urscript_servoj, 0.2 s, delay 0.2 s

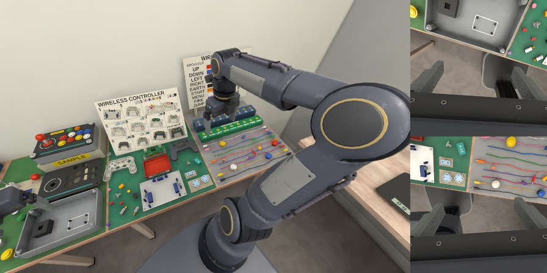R joints 25 -6 15 100 -18 83 -8, 337 -345 1125, 0 0 -100, 0 -100 0, 110. L joints -2 15 -7 96 -20 69 0, 436 300 1038, 0 0 -100, -3 -100 0, 108. Torso joints 517. Base. Camera 35 -47 1528, 53 -40 -75, -60 -80 0
servoj([0.4334, -0.0988, 0.2675, 1.7414, -0.3211, 1.4428, -0.1323]) # right
rq_move(0) # right
servoj([-0.0363, 0.2547, -0.1280, 1.6826, -0.3409, 1.1980, 0.0064]) # left
rq_move(5) # left
set_torso([0.517])
set_base([0.000, 0.000, 0.0000])

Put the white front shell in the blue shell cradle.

servoj([0.4332, -0.0969, 0.2678, 1.7407, -0.3217, 1.4418, -0.1313]) # right
servoj([-0.0497, 0.3782, -0.0743, 1.6415, -0.3571, 1.1466, -0.1496]) # left
rq_move(65) # left
